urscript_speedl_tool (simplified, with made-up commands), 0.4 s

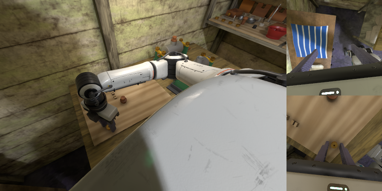R -155 499 236, 0 100 0, 88 0 -47, 42. L -561 232 -88, 0 100 0, 69 0 72, 128. Base. Head -46 50. Camera 527, 0 77 64, 100 0 0

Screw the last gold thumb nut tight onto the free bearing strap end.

right: speedl(in_tool([-0.002, 0.000, 0.003, 0.01, 0.02, 0.00]), a=5)
right: rq_move(216)
left: speedl(in_tool([0.000, 0.000, 0.000, 0.00, 0.00, 0.00]), a=5)
left: rq_move(0)
set_base([0.000, 0.000, 0.000])
set_head([0.00, 0.00])
